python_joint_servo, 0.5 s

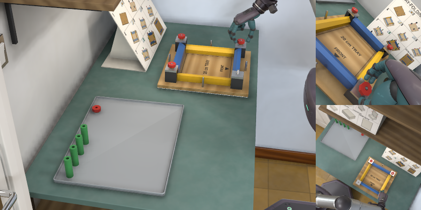R joints 63 54 -13 75 57 60 -115, 355 -489 895, 0 0 -100, 98 19 0, 38, tips 15 20 124, 23 73 125, 7 73 125, -10 41 66, -21 40 60. Torso joints 699. Base. Camera 411 1270 1755, 14 -81 -57, -99 -17 0
arm.servo_j([1.094, 0.949, -0.226, 1.309, 1.000, 1.055, -2.011])
arm.gripper.move(0.038)
arm.move_thumb(0.015, 0.020, 0.124)
arm.move_index(0.023, 0.073, 0.125)
arm.move_middle(0.007, 0.073, 0.125)
arm.move_ring(-0.010, 0.041, 0.066)
arm.move_little(-0.021, 0.040, 0.060)
torso.move(0.699)
base.move(0.000, 0.000, 0.000)

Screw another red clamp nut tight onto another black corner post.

arm.servo_j([1.092, 0.951, -0.228, 1.313, 1.009, 1.045, -2.005])
arm.gripper.move(0.011)
arm.move_thumb(0.016, 0.034, 0.123)
arm.move_index(0.023, 0.064, 0.124)
arm.move_middle(0.007, 0.064, 0.125)
